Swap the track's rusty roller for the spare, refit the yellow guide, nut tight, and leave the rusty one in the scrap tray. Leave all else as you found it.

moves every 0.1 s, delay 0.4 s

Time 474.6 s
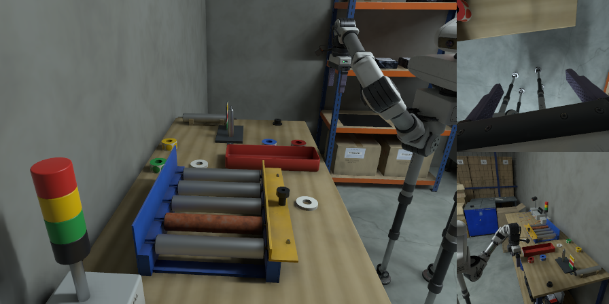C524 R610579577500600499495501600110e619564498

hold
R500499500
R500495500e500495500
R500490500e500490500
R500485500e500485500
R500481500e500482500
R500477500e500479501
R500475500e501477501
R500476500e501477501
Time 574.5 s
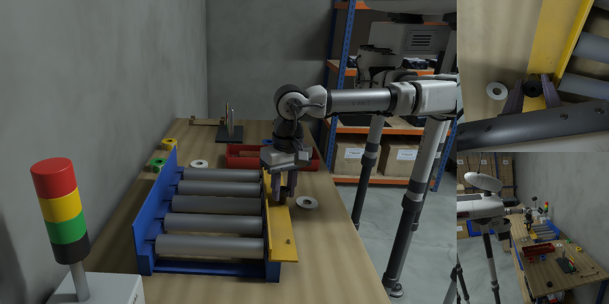C524 R533607416501600499404501471030e623545423

R500501500500556500500
R500501500500556500500
R501501500500553500510
R501501500500535500500
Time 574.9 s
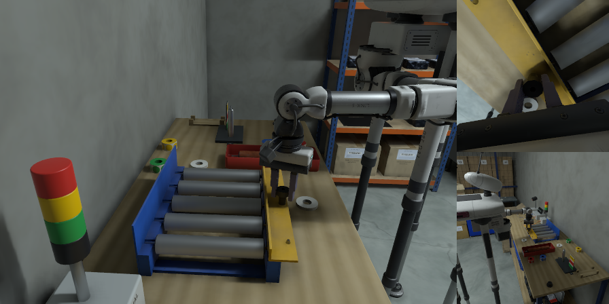C524 R533607416501600499409501542030e624548423

R501501500500515500500
hold
hold
hold
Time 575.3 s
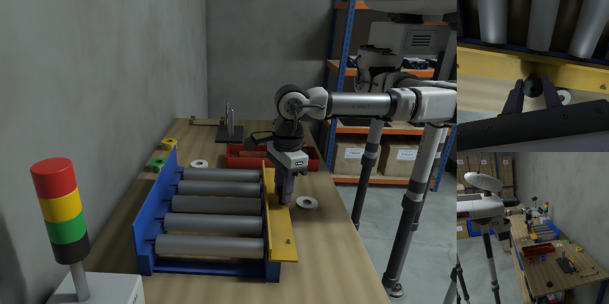C524 R533607416500600499469501595030e624549423

hold
hold
hold
R500500500500477500500
R500500500500454500500
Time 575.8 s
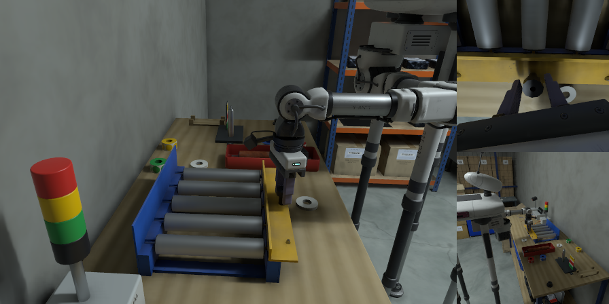C524 R534607416500600499482501598040e624550423

R500500500500445500500
R500500500501444500500
R500500500500444500500e499499500
R500500500500444500500
R500500500500444500500
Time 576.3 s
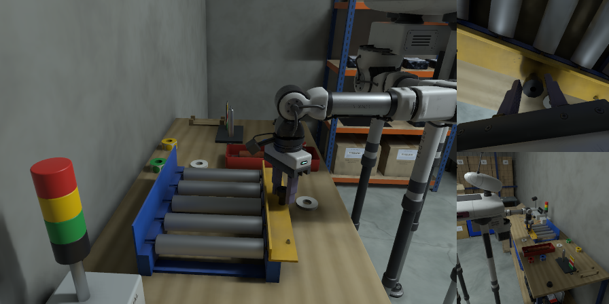C524 R534607416500600499442501582040e624549423

R500500499500444500500
R500500500500444500500
R500500501500444500500
R500500500500444500500
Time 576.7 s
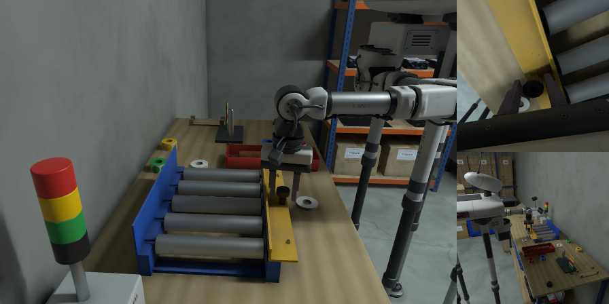C524 R534607416501600499401501512040e624548423

R500500500500444500500
R500500500500444500500
R500500500500444500500
R500500500500444500500
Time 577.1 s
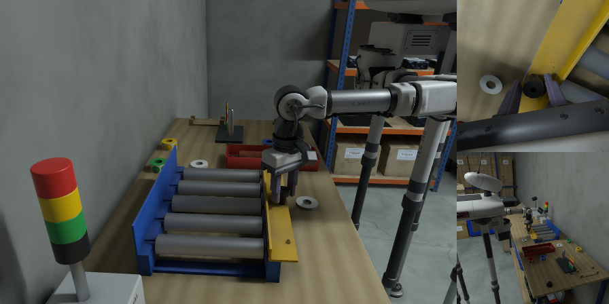C524 R534607416501600500424501435040e624545423

R499500500500444500500
R499500500500444500500e501495501
R500500500500444500500
R500500500500444500500
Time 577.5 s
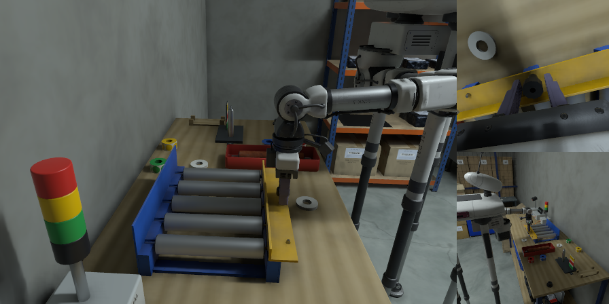C524 R534607416501600500497500400040e623542424

R500499500500444500500
R500500500500444500500
R500500500500443500500
R500500500500444500500
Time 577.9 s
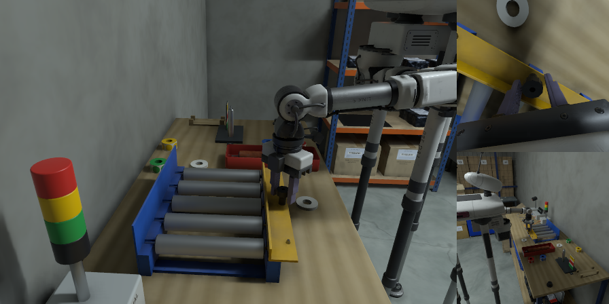C524 R533607416500600501565500424040e623540424

R500500500500444500500
R500500500500444500500e499492502
R500500500500444500500
R500500500500444500500
